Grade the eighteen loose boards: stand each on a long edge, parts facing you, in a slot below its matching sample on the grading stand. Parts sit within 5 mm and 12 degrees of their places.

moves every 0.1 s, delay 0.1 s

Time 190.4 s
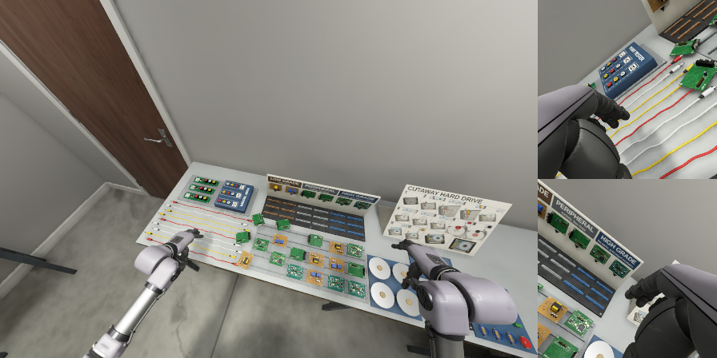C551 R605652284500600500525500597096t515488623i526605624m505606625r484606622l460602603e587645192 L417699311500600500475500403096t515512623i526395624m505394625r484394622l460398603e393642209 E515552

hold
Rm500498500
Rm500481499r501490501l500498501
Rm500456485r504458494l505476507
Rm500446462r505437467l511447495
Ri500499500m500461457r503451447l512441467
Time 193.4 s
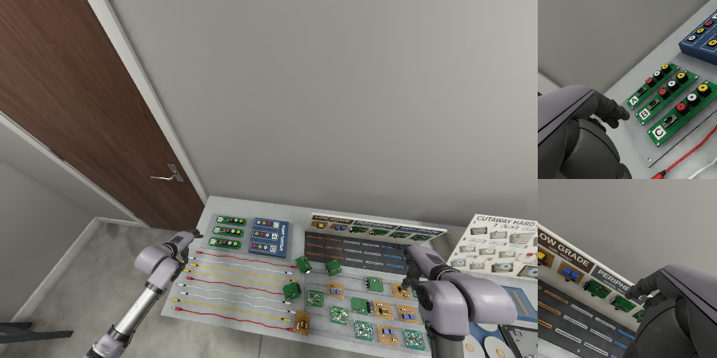C551 R605652284500600500525500597072t515488623i526605625m505543574r489540566l473537560e587645192 L417699311500600500475500403096t515512623i526395624m505394625r484394622l460398603e393642209 E515552

B527555490
B526552490
B524547491
B521543492
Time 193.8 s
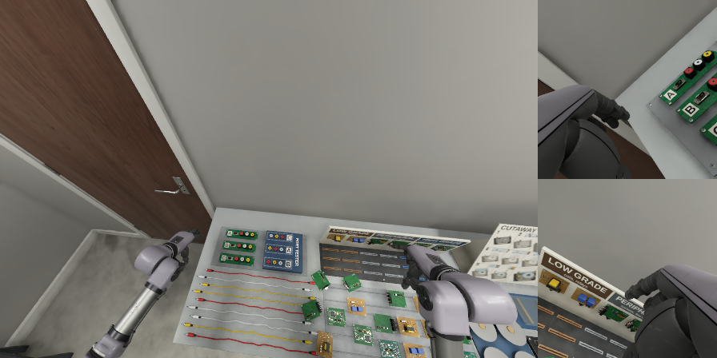C551 R605652284500600500525500597072t515488623i526605625m505543574r489540566l473537560e587645191 L417699311500600500475500403096t515512623i526395624m505394625r484394622l460398603e393642209 E515552

B518538493
B516533493
B513525495
B510519496
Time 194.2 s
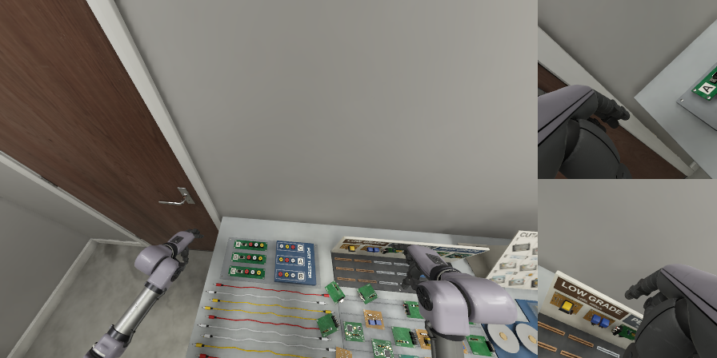C551 R605652284500600500525500597072t515488623i526605625m505543574r489540566l473537560e588645191 L417699311500600500475500403096t515512623i526395624m505394625r484394622l460398603e393642209 E515552

B506513497
B503508499
hold
hold
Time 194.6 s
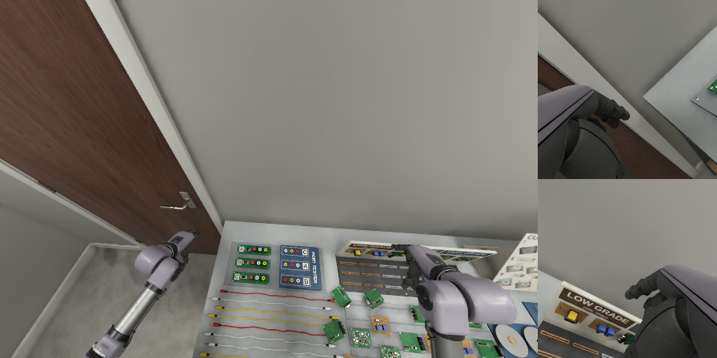C551 R605652284500600500525500597072t515488623i526605625m505543574r489540566l473537560e587645192 L417699311500600500475500403096t515512623i526395624m505394625r484394622l460398603e393642209 E515552

hold
hold
hold
R506516495494491499500t500503501i500497501 L519493493498502493500
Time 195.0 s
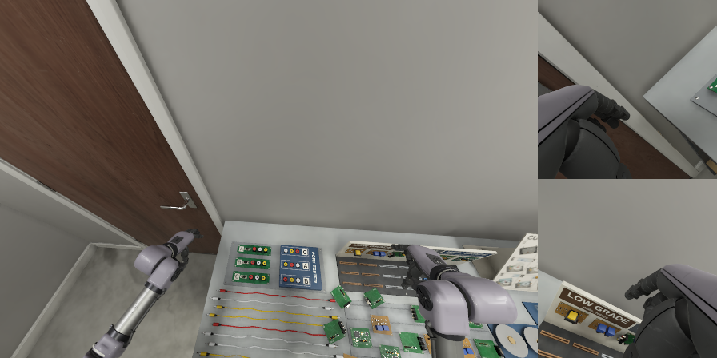C551 R605652284500600500525500597072t515488623i526605625m505543574r489540566l473537560e587645192 L417699311500600500475500403096t515512623i526395624m505394625r484394622l460398603e393642209 E515552

R512533490487481498500t500507501i499493501 L538486485497504485500
R517540484485476498500t500509501i499490501 L548482478495505481500
R518542480485473499500t500510500i499490500 L551480472492506480500
R521542476486472501500t500510499i499491498 L551480466491507479500
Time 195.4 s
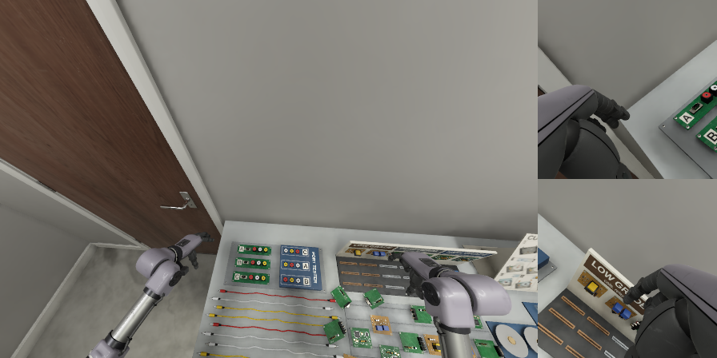C551 R611666278505598482497518598058t515496624i525595626m505543574r489540566l473537560e593642189 L434693304521598494469501405096t515512623i526395624m505394625r484394622l460398603e393642206 E515552

R523541473487471503500t500510493i499491493 L549480462490507479500
R524540469490470506500t500510489i499490489 L546479458488508480500
R525537467492470508500t500510486i499491487 L543479455487509480500
R527533464496471509500t500510490i499491491 L539479452486509481500
